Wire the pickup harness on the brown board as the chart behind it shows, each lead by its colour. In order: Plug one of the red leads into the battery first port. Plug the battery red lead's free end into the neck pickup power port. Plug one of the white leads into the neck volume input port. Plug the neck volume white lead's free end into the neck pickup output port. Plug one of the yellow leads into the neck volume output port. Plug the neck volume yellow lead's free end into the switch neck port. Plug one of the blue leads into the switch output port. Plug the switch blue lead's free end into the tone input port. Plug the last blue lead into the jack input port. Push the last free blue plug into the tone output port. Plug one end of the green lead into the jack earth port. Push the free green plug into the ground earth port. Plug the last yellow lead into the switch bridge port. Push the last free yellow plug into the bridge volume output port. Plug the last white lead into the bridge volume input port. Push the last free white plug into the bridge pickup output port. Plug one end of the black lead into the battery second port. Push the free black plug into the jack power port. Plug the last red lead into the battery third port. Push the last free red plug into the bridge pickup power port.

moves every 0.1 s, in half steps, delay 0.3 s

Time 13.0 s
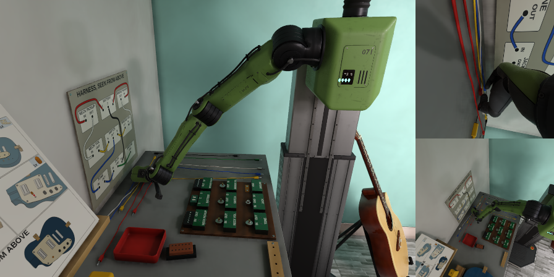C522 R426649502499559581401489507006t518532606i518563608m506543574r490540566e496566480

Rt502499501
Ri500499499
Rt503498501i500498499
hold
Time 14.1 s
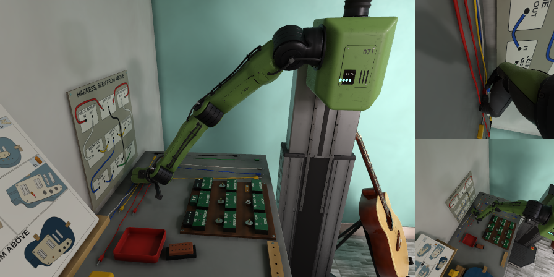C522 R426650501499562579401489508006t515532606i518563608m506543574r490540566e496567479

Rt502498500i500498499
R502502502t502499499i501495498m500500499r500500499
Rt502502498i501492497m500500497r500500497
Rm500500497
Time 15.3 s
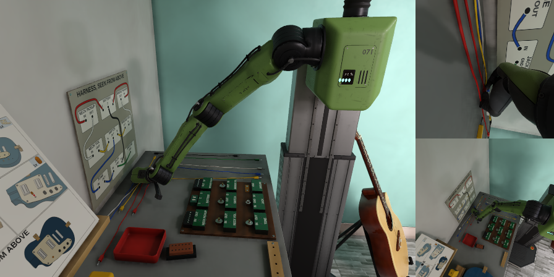C522 R426650502499561579401489508000t517537605i518559607m506543568r490540560e496567479

R502480500510500499500i501495498m500501498
R500472500512500499500t500502500i500496499m500501499r499501499
R500464500516500501500t500501500i500498499m500501500r499502500
R500462498516502501500m500500502r500501501
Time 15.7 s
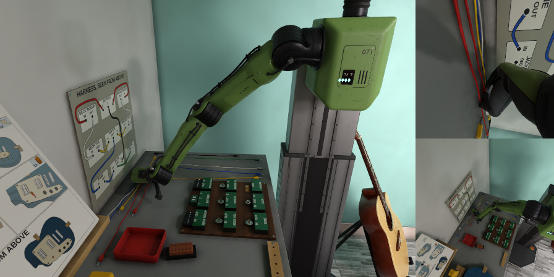C522 R426649502499560580401489507000t518537605i519558607m507544564r490541557e496566480

R502464500516502501500t500501500m500500503r500500502
R502474500512500499500m500499503r500499502
R500488502506500500500
hold
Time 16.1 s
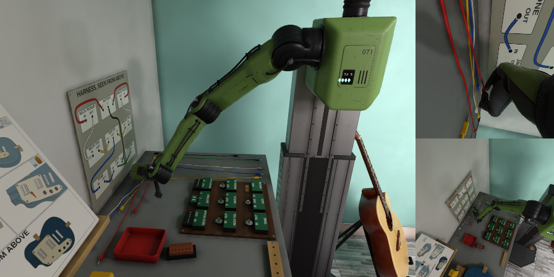C522 R426642502499551586401488506000t518536606i518557607m506545564r490542557e495564481

hold
R502500498
R500498498
R500490498e500492500
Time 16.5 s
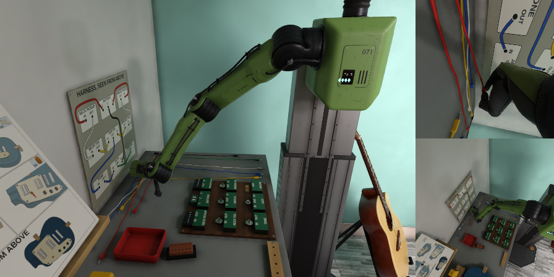C522 R426639502499547589401487506000t518536606i518557607m507544567r490541559e494562482

R500476500e500476500
R502460500e500462502
R502448500e498452504
R502444500e498450504
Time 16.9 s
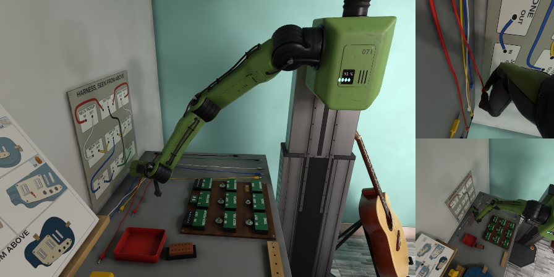C522 R426637502499546589401487506000t518536606i518557607m507544567r490541559e494560482

R500448502e498454502
R500452502e500456502
R502454500e500456500
R502458500e502460498
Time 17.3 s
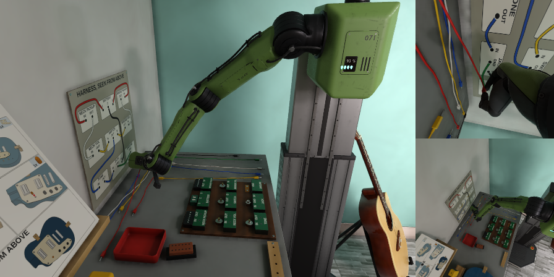C522 R426628501499546589401487506000t518536606i518557607m507544567r490541559e493552482

R502470500e504466496
R502486500e502482496
hold
hold
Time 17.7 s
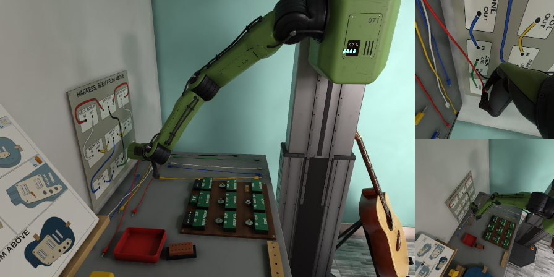C522 R426618502499546589401487506000t518536606i518557607m507544567r490541559e493542482

hold
hold
R507492512508494493500
R516486525517490487500t501504498i501496499m500500501r500500501
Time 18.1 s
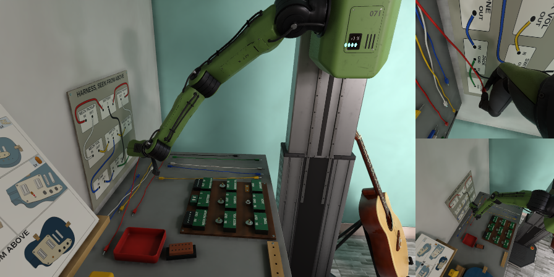C522 R426616502500547589401487506000t518536606i518557607m507544567r490541559e494540482

R522482533521486483500t501508496i501493497m500501500r500501500
R526482536523484481500t501509495i502491496m500501498r500501498
R530484536523484479500t501509495
R534488530523484477500m500500497r500501498
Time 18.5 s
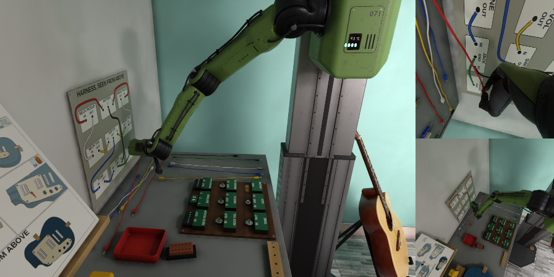C522 R428614504498541591400492502000t518536606i519557607m507544567r490541559e494538485

R536490524520484475500r500501498
R535494520518482475500t501509495
R537498512514482473500
R538502502510480473500
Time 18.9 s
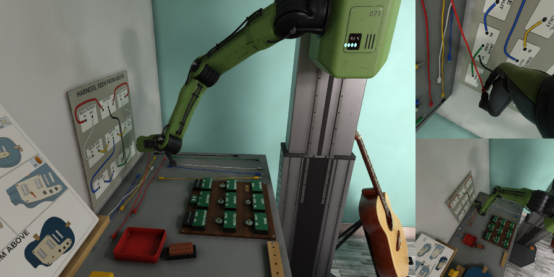C522 R434610512491526596401509489000t518537605i520557608m507545565r490543557e494532493

R535508490504478472500
R533512480502478472500
R532514468498478474500
R529516458492478474500
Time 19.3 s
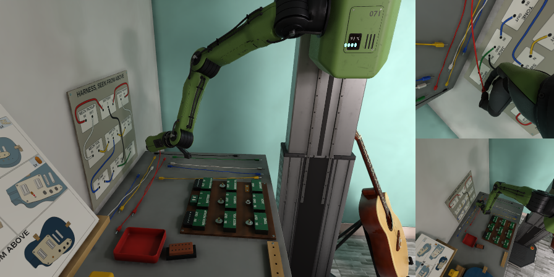C522 R441609515481518597408531477000t518537605i520556608m507544563r490543556e495526499

R527520448488478475500
R524524440484478475500t501509496i500491495m500501499
R524526436480480477500
R522528434479482477500
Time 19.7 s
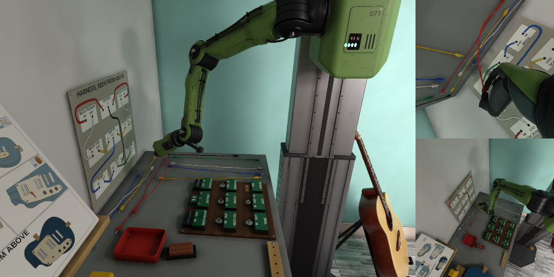C522 R448612508469524592422548461000t518537605i520556608m507544563r490543556e493520501

R522530434477484479500t502510494i502490494
R520530437475486480500t502510495
R520528441473488478500t502509496i502491495
R521528447471490478500t502511494i502490494
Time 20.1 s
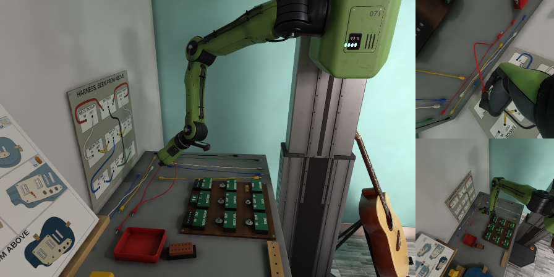C522 R452618493460542581439554442000t517537606i518556608m507545562r490543556e490517500

R521526451471492478500t502513492i503488492
R521524453473494478500t502515491i503486491
R521522457472494476500t502514492
R522520461472496476500t501510495i502490494r500500499
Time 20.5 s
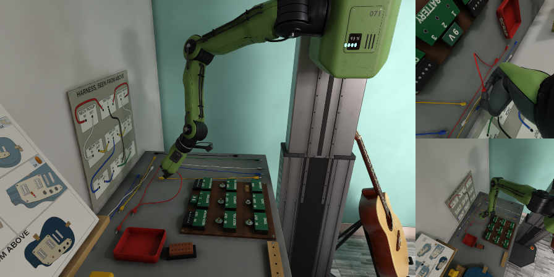C522 R457626479462564567453549426000t518537606i519556608m507545562r490543556e489516498

R524516466474498476500t502511494
R526514468474498474500t502509495i502491495
R528510472474498474500t501509495
R528506474476500473500
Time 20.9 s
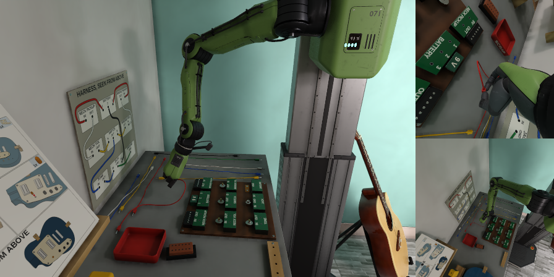C522 R462631469473582550465540415000t518537606i519556608m507545562r490543556e488515497

R529504478476500471500r500500501
R531500482476500471500
R533496484478502471500
R533492486478502471500
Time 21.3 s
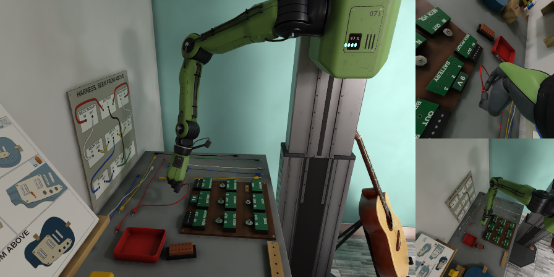C522 R469634462490594533472529409000t518537606i519556608m507545562r490543555e488515497

R533488488478502469500
R535484490480504469500
R536482494480504469500
R538480496480504469500
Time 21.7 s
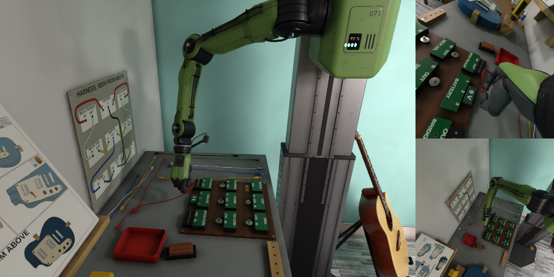C522 R477634458511598516477519404000t518537606i519556608m507545562r490543556e489515498

R538476498482506469500
R536474500482506469500
R536472502482506469500
R536470502484508469500
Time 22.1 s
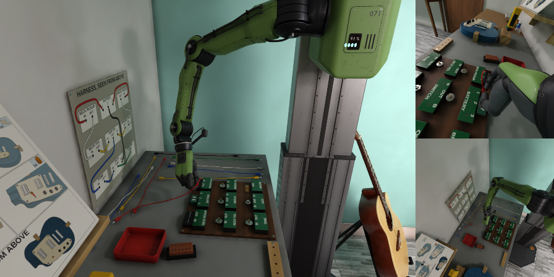C522 R487629455537593499477508403000t518537606i519556608m507545562r490543556e491517500

R532470500486510469500
R522476497486514469500
R493490484490520477500
R466508472497526484500
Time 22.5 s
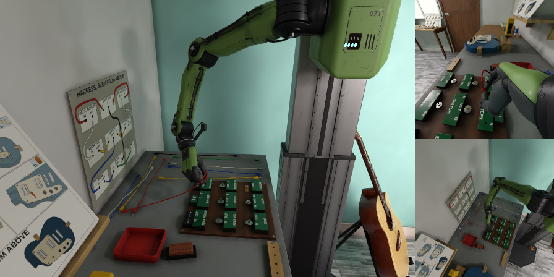C522 R494623455555583487474502404000t518537606i519557608m507545562r490543556e493519502

R460534471502528498500
R467554478505528512500
R481560491503524516500t501511494i501489493
R498554498501518516500t501513493i502487492
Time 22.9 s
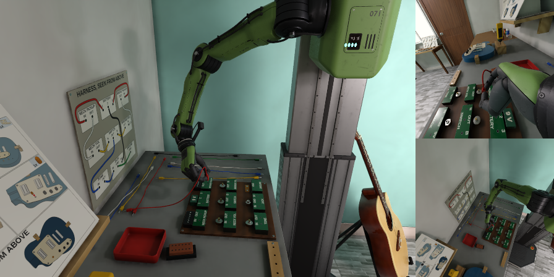C522 R494621451566570472460501408000t518537606i519557608m507545562r490543556e496524503

R504542500501512512500i503488492
R504528500501508508500t501510495i502490494
R502514500
R500504500
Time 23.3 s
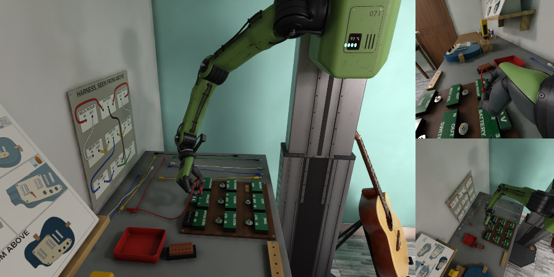C522 R489633448553576463444498417000t517537606i518557608m507545562r490543556e504535502

hold
hold
R506504506500502500500
R511510509500504500500
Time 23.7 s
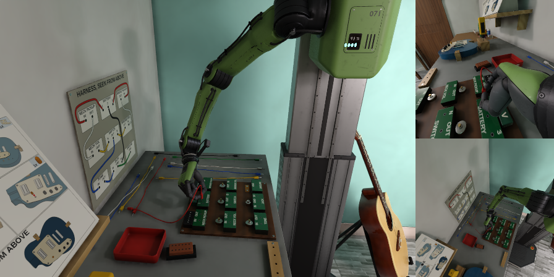C522 R489637448550578461442497419000t517537606i518557608m507545562r490543556e506538502

R508512507500506500500
R502510502
R500508500500504500500
R500508500500504500500
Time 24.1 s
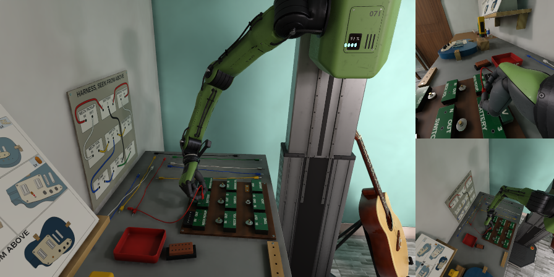C522 R490638449549578460441497420000t517537606i518557608m507545562r490543556e508539502

R500508500500504500500
R500508500500504500500
Rt502512494i503488493
Rt502514492i503486491
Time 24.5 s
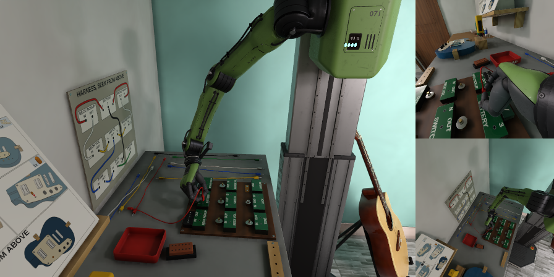C522 R490640449548577459438497422000t517537606i518557608m507545562r490543556e509541502

Rt502516491i503484490
Rt502518489i504483488
R502502500t503521486i504480485
R502504498500502500500
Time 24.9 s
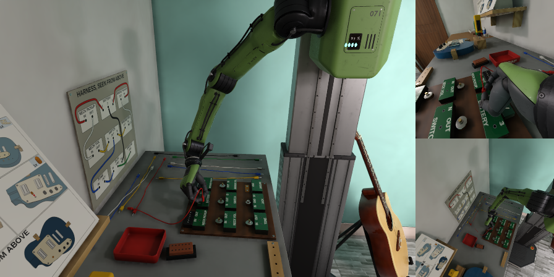C522 R490641449548577458437497423000t518537606i518557608m507545562r490543556e510542501

R502506498
R502506498500502500500
R502506498500502500500
hold
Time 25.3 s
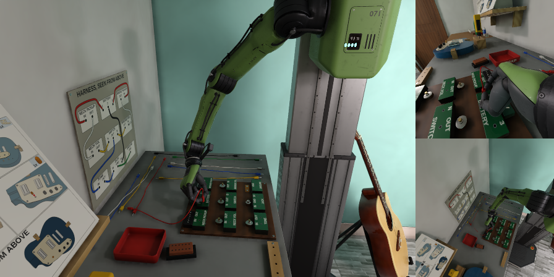C522 R490641450547577458436497423000t517537606i519556608m507545562r490543556e510542501

hold
R502506498500502500500
R502510496500504500500
R504512496500504500500
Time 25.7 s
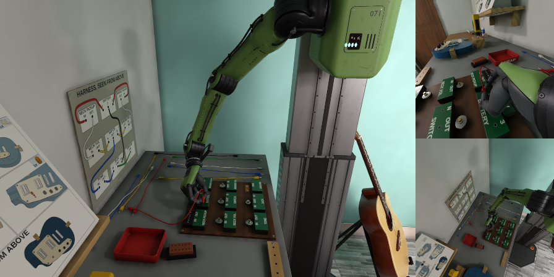C522 R490642450547577457435497424000t518537606i519556608m507545562r490543556e511543501

R502512496500504500500
R502512498500504500500
R502512498
hold
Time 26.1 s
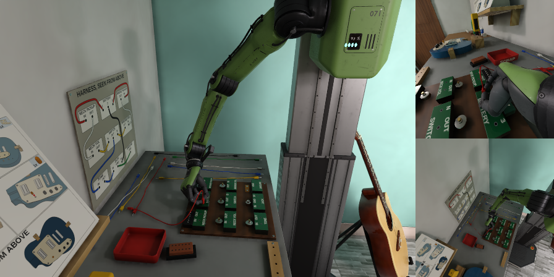C522 R490643449546577456434497425000t518537606i519556608m507545562r490543556e512544500

R502510498502502500500
hold
hold
R502504500t501517492i502485491
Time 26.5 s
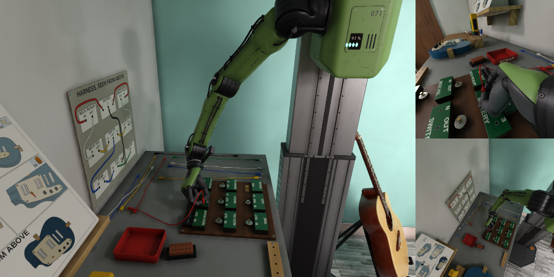C522 R490644449545577455433496426000t519536605i519556608m507545562r490543556e513546499

R502502502500500500500t500506497i500494497
Rt500499500i500501500
R502502502i500501500
R498496506502500498500t500498500i500502500
R493488510502500496500t500497500i500503500
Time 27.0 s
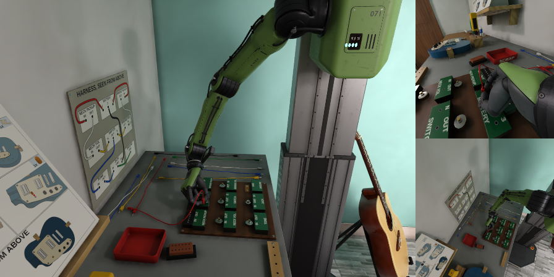C522 R490644449545577455433496426000t519536605i519556608m507545562r490543556e513546500

R483482517500500494500t499494501i499507500m500499502r500499502
R477480523t499496501m500498507r500498506
R468478526498498498500i499504500m500498507r500497507
R454476527m500499507r500498506
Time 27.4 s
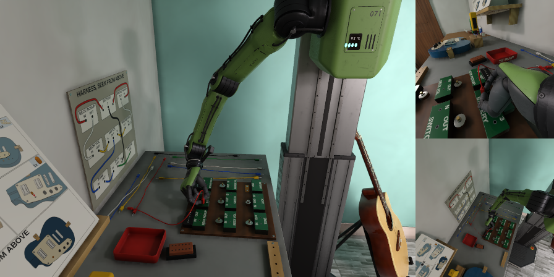C522 R490643450546577456433498426003t519534605i519559608m507545562r490543556e512544500

R442472530t499499500m500500505r500499504
R432466530500502502500
R428456527498502500500m500501502
R427442521496500498500r500500501
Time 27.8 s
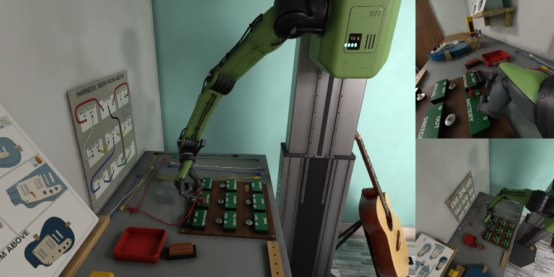C522 R482639456548576456434498425009t518530606i518565608m507543570r490540563e508542499

R433434514496498496500
R444436510496498494500
R468460506
R490486501
